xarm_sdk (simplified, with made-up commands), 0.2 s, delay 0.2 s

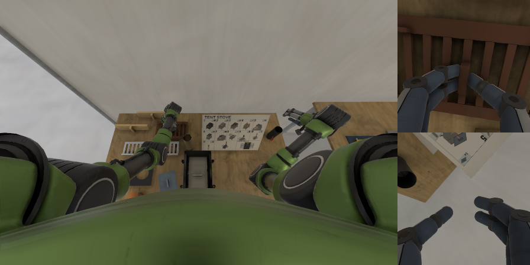R 474 -499 336, 66 25 -71, 36 73 58, 29, tips 0 -24 145, 12 23 147, -12 22 146. L 541 212 41, -11 -6 -99, -2 100 -6, 5, tips 0 11 144, 12 -11 147, -12 -11 147. Base. Head 0 66. Camera 95 -1 970, 41 0 -91, 0 -100 0
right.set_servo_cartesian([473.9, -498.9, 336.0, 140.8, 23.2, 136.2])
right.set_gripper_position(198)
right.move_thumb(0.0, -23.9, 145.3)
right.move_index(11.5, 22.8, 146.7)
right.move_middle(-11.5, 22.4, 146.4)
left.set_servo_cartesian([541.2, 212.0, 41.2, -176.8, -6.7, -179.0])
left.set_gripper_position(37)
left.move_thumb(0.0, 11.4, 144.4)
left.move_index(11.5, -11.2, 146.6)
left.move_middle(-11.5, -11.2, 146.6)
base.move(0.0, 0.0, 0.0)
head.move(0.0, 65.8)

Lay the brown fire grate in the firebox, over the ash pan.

right.set_servo_cartesian([473.3, -499.2, 335.9, 140.7, 23.2, 136.2])
right.set_gripper_position(201)
right.move_thumb(0.0, -24.5, 145.3)
right.move_index(11.5, 22.8, 146.4)
right.move_middle(-11.5, 22.0, 146.2)
left.set_servo_cartesian([541.7, 212.0, 63.2, -176.8, -6.7, -179.0])
left.set_gripper_position(0)
left.move_thumb(0.0, -15.9, 127.1)
left.move_index(11.5, 12.9, 134.3)
left.move_middle(-11.5, 12.9, 134.3)
base.move(0.1, 0.1, 0.0)
